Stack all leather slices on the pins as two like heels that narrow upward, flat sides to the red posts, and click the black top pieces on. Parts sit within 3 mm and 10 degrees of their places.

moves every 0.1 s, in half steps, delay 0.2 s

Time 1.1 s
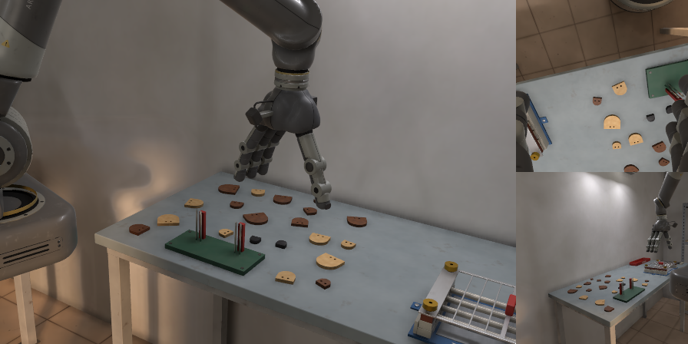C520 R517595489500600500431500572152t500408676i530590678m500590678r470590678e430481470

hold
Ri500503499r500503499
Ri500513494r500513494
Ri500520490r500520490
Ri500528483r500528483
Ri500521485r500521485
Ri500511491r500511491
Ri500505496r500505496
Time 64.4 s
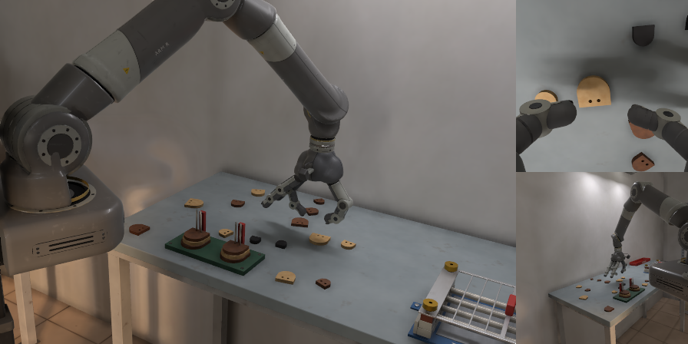C520 R542647563499600499413500549051t500462660i530624657m500536662r470625657e477515519

R504504502502498499500
hold
hold
R500522500
R501540502
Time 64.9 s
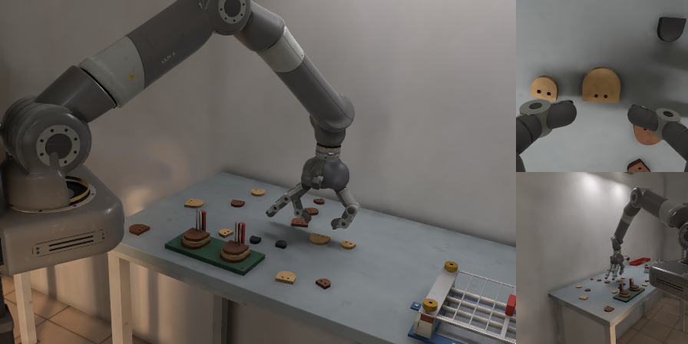C520 R545650565500600500408500540051t500462660i530624657m500536662r470625657e482521520

R500542500500502500500
R500530500t500504498m500495498
R500518500t500512498m500487498
R500510500
Rm500494500
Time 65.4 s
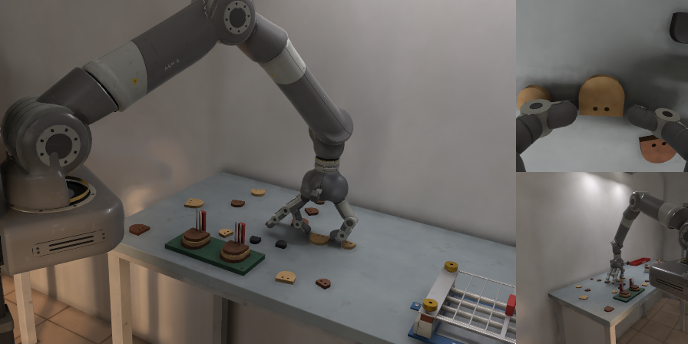C520 R546659565500600500409500541047t500464659i530624657m500534661r470625657e484525521

Rt500505498m500496498r500499501
Rt500506497i500496504m500493497r500497502
Ri500495504r500496503
Ri500493505r500496504
Ri500494505r500494505
R498498501t500507497i500495504m500491497r500493506
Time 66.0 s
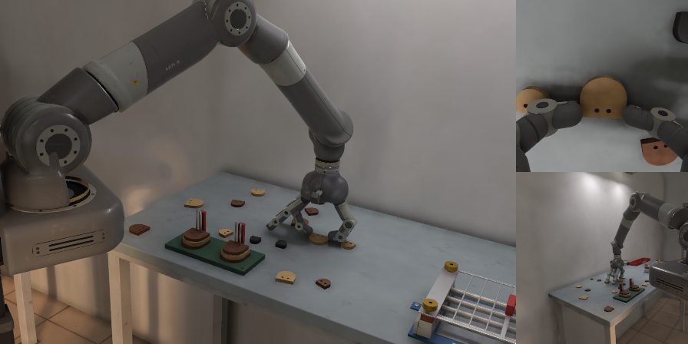C520 R546659565500600500409500541039t500469659i530622660m500531661r470622659e484526522

R497484499i500495504
R492462498t500508497i500494504m500490496r500496503
R474430494i500494504m500489496r500498501
R449410489500502500500t500508496i500495503m500488495r500498501
R424414485500506500500t500509496i500495503m500487495r500497502
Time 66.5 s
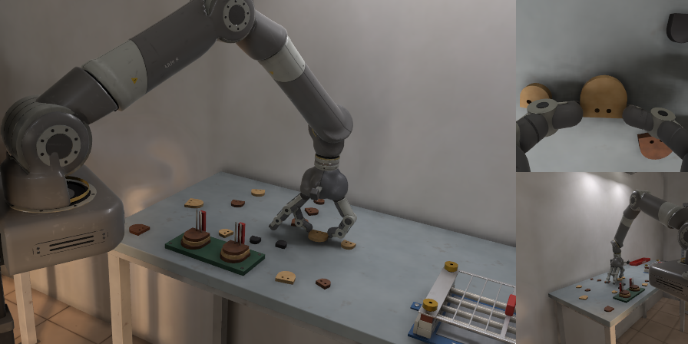C520 R545655565500600500409500541039t500469659i530613666m500531661r470614666e483523521

R403430480498506501500i500496503m500486495r500494504
R392446478498506501500t500510495i500496503m500485494r500494504e419424478
R385458478i500495503r500495503
R381470476498504501500t500511495m500484493r500496502
R380480474498506501500m500483493r500496502
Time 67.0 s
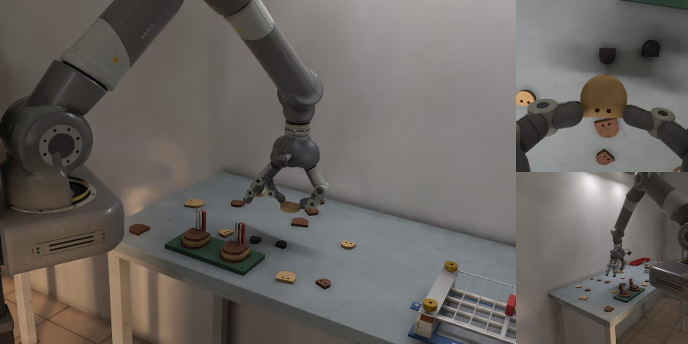C520 R524635560501600501410501544039t500469659i530606671m500531661r470608670e465500514

R378488475499506503500i500496502m500482492r500495503
R378496475499504503500t500512494i500495502m500481492r500494503
R381506476498504501500
R389514477498504501500i500496502r500496502
R415524483i500497501r500496502
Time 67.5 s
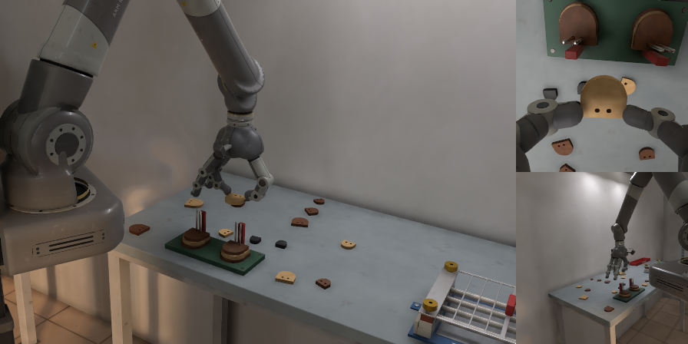C520 R490630553501600501412501548039t500469659i530600674m500531661r470601674e445487505

R449528489499502503500
R478520496
hold
hold
hold
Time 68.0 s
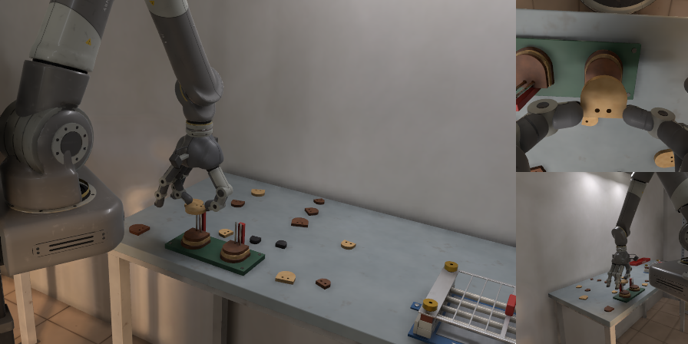C520 R471636549501600500414501551039t500469659i530595676m500531661r470596676e439484504

hold
R503502501
R502504499
R502508499
R500508500
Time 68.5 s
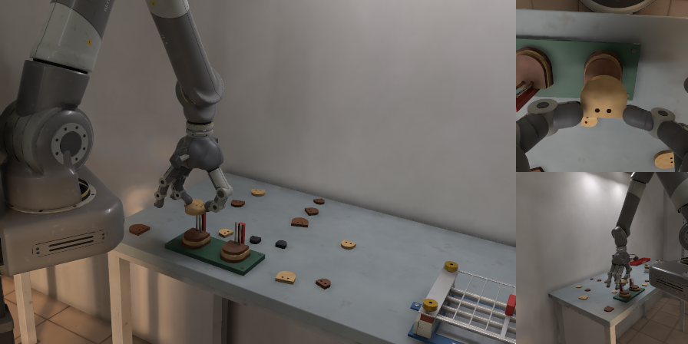C520 R471636549500600500414500551039t500469659i530595676m500531661r470595676e439484505

R500510500
R500512500
R500512500
R500508500
hold
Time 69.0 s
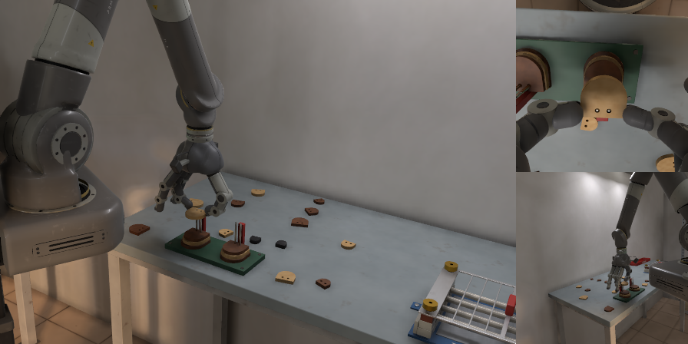C520 R471639549500600500414500551039t500469659i530595676m500531661r470595676e441486506

hold
R500518500
R500538500e514520534
R500548500
R500542500
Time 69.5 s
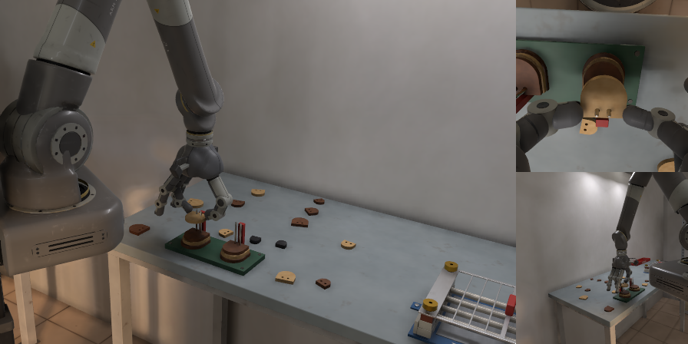C520 R471642549500600500414500551039t500469659i530595676m500531661r470595676e442487508

R500528500
R500514500t500509496m500486494
Rt500503499m500495499
R500500500t500499500m500501500
Rt500498500m500503500
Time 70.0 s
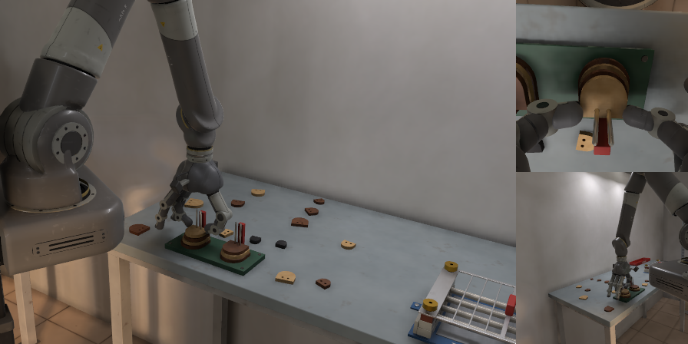C520 R471650549500600500414500551039t500469659i530595676m500531661r470595676e446492516

Rt500496500m500504500
Rt500494500i500502499m500505502r500502499
Rt500494501i500514493r500515492
Rt500496501i500517491r500520488
R500496500i500520488r500520487
R500478500i500517488r500514489
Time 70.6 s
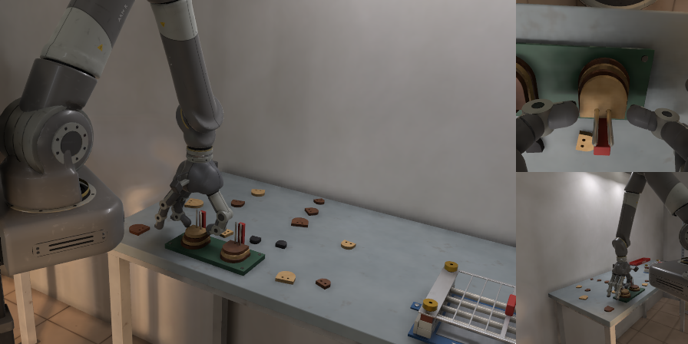C520 R471650549500600500414500551049t500464659i530599674m500536662r470600674e446492516

R500456500i500512491r500510492
R498430508500504500500i500507494r500506495
R494416523498514501500r500504497
R487436562498538501500
R481472599498560501500i500501499
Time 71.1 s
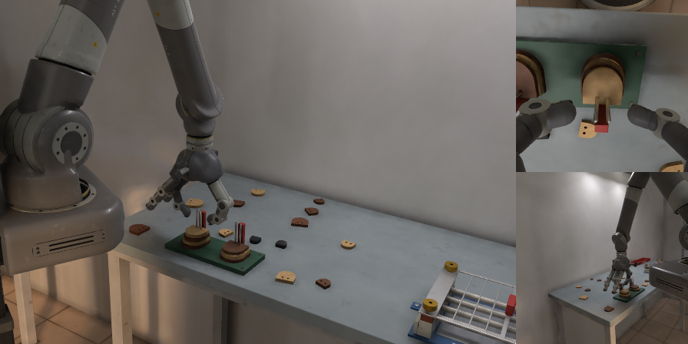C520 R471641550500600501414500552051t500462660i530623659m500536662r470623659e441487509

R477504621498574501500
R475522625500578500500
R475532622502580499500e471554595
R477542621502580499500e465564597
R476550619502578499500
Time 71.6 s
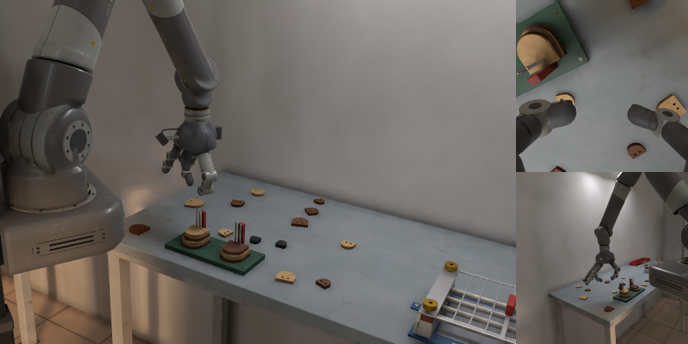C520 R466635576500600500455500589051t500462660i530624657m500536662r470625657e434491520

R479554610502572499500
R483550585503548501500
R490542556503524501500
R498524526
hold
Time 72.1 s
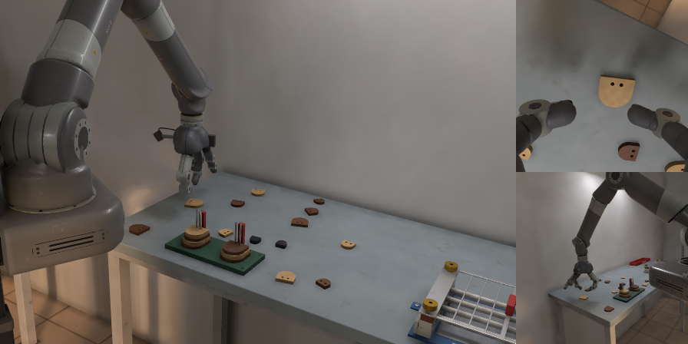C520 R460647606500600499520501598051t500462660i530624657m500536662r470625657e426510544

hold
hold
R500522500502502499500
R500542500
R499542498
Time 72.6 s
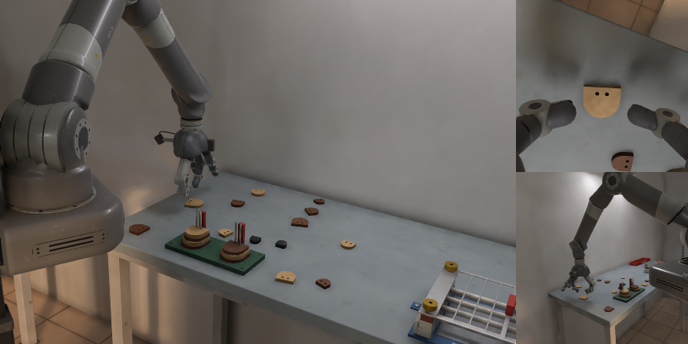C520 R459650609500600500523500597051t500462660i530624657m500536662r470625657e426513547

R500528500t500504498m500496498
R499516498t500512498m500488498
R499512498m500488498
Rm500494499
R500502500t500496500m500496498
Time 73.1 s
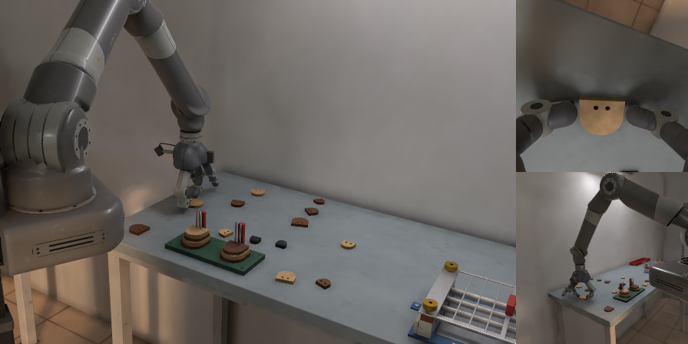C520 R459659609500600500524500597043t500465659i530624657m500532661r470625657e427518550

Rt500497500i500496503m500493497r500498502
Ri500494505r500496503
Rt500503498m500492499r500496504
Ri500496504r500496503
R502498499i500496504m500494499r500495504
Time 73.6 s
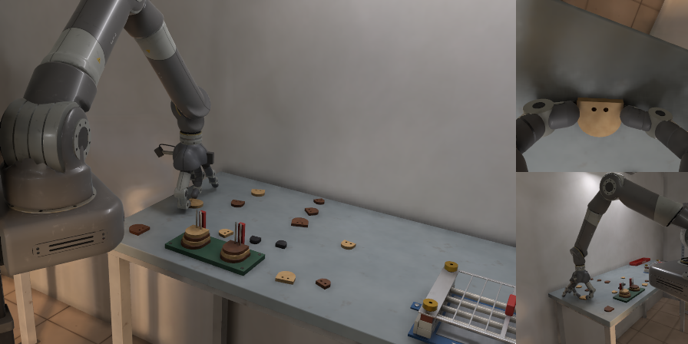C520 R459659609500600500524500597039t500465659i530621660m500528660r470623659e427518550

R501484497t500505498i500495504m500493498
R503464493500504500500t500506497i500498502m500492497r500494504
R511434478500522500500
R519414457500540500500t500506497i500499501m500490496r500494504
R532412437498558501500t500507497i500499501r500495503e478438447
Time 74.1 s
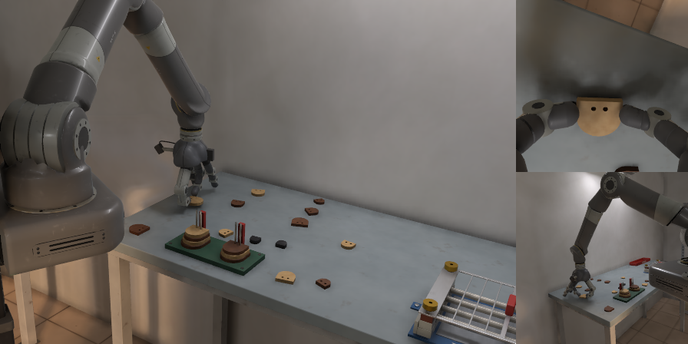C520 R460656609500600500525499597039t500465659i530615665m500528661r470616664e426515548

R539424419498570501500m500488495r500495504e480442446
R544440409498574501500t500508497i500499501r500495503e487448446
R548450401498576501500i500498501m500487495r500495503e491454448
R550462397498576501500t500509497i500498502m500486494e494462453
R552470396498576501500t500509496i500498502m500485493r500496502e498468458
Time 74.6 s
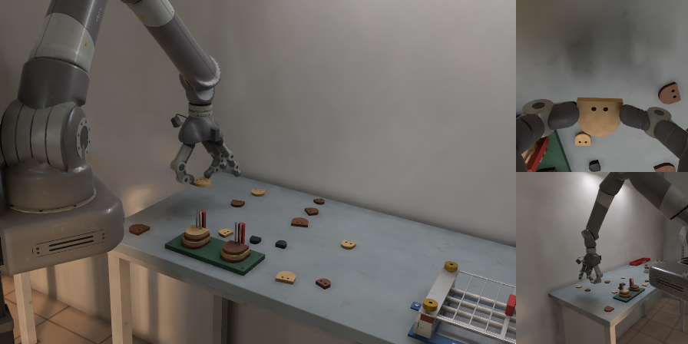C520 R468635591500600501573499569039t500465658i530615665m500528661r470608670e422499534

R552478393497574499500t500510496i500495503r500495502
R552484393497574499500i500496503m500484493r500495503
R554494392497576499500i500498501m500483492r500496502
R554504392498574501500t500511496r500496502
R550518397500566500500
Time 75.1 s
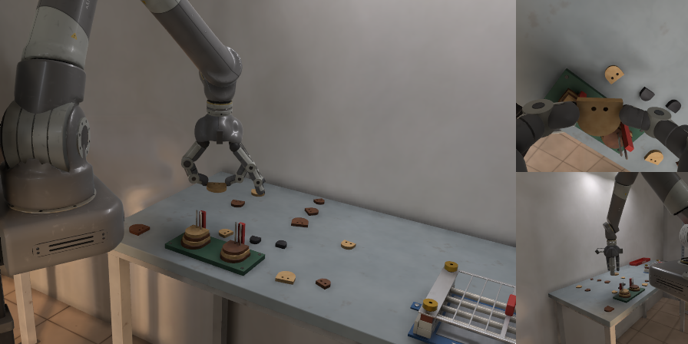C520 R482627562500600501600500504039t500465658i530607671m500528661r470601673e422490522

R545530408499554498500i500503498r500497502
R530538438497532499500
R517538469497512499500e521520527
R506524488499502498500e508514519
hold
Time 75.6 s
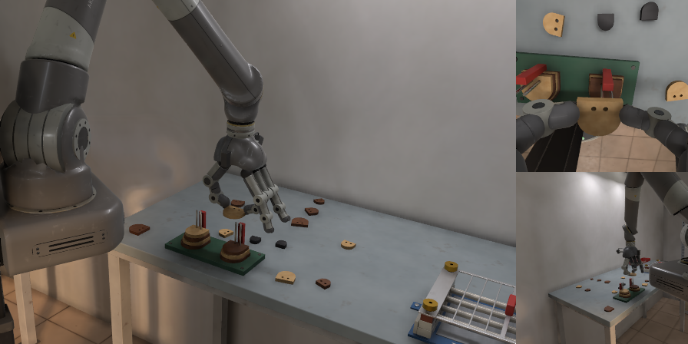C520 R494633537500600501587501451039t500465659i530605672m500528661r470596676e430491521

hold
hold
hold
hold
R499504498
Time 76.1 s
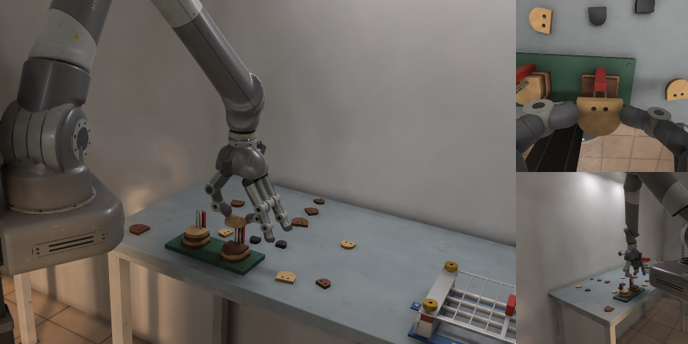C520 R495636535500600500586500450039t500465659i530605672m500528661r470596676e431492524

R500508500
R500510500
R500512500
R500514500
R500514500
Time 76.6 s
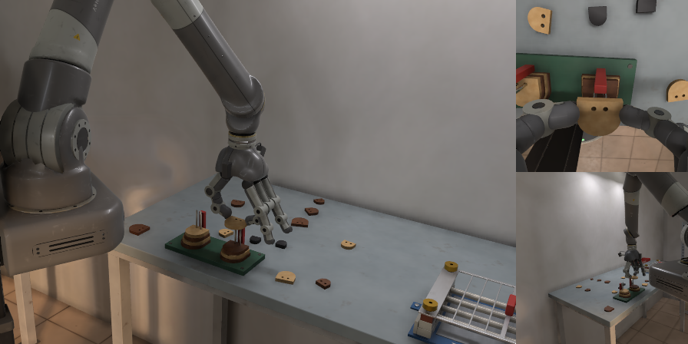C520 R495637535500600500586500450039t500465659i530605672m500528661r470596676e431493524

hold
hold
hold
R500520500
R500540500
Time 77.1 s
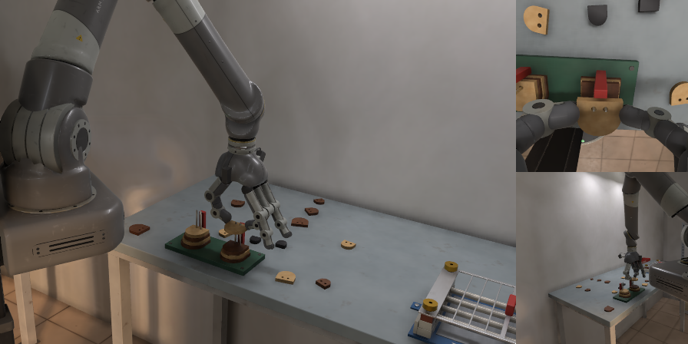C520 R495640535500600500586500450039t500465659i530606672m500528661r470596676e433494526

R500546500
R500542500
R499528498
R500514500t500508497i500502499m500486494r500499500
Rt500503499i500501500m500495498
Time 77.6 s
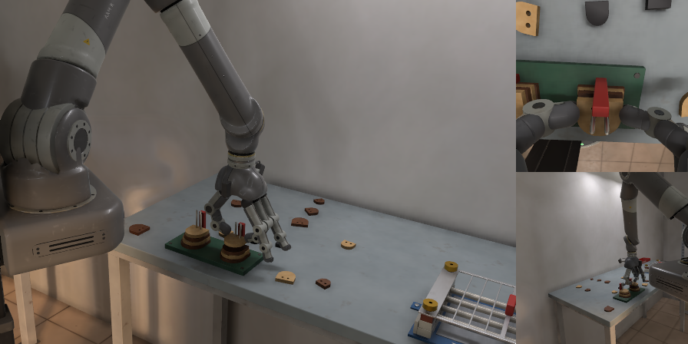C520 R495649535500600500587500450039t500465659i530606672m500528661r470596676e438499530

Rt500500501m500501501r500501500
Rt500498503m500503501r500501500
R500500500t500496506m500504500
Rt500497506m500505500
Rt500498504m500503500
